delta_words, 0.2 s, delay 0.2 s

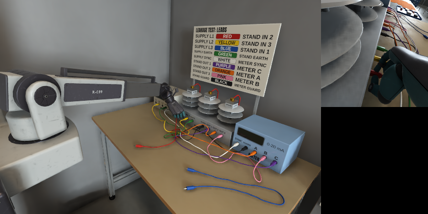R 144 523 1080, 29 93 24, 48 8 -87, 0, tips 15 37 104, 19 58 103, 7 32 70, -8 28 64, -17 31 56. Base. Camera 557, 0 38 92, 100 -1 0

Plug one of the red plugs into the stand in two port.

R left 1 near 1 ccw 3 open 1t505520485i504482486m500500500r500500499l501500500 B500500500
